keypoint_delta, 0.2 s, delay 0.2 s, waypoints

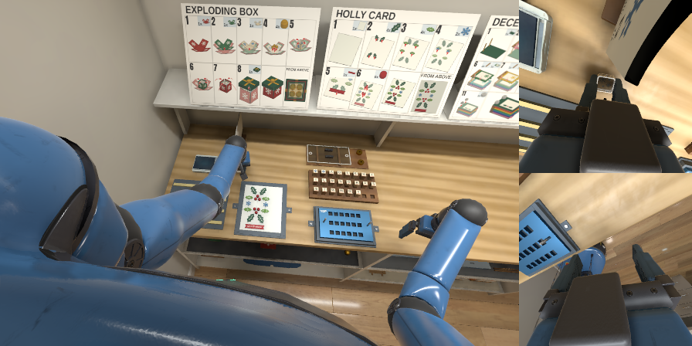R 529 802 241, 0 100 0, 92 0 -39, 94. L -89 903 588, -2 98 20, 99 0 12, 30. Base. Head 23 58. Camera 919, 0 85 53, 100 0 0

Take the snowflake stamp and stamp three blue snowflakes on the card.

R500500500 L482471502470500497530500504 B500500500
